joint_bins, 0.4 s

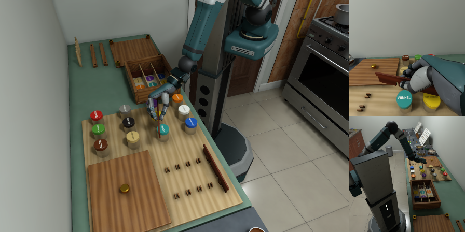R joints 105 45 110 -30 57, -65 -625 138, 37 -57 -73, -84 -55 0, 2, tips 15 36 124, 24 53 125, 6 54 125. Torso joints 750. Base. Camera 342 -1129 767, -39 60 -70, 83 55 1

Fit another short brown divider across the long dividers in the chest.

130 128 129 127 128 1 128 128 128 128 128 128 128 128 128 128 128 128 128
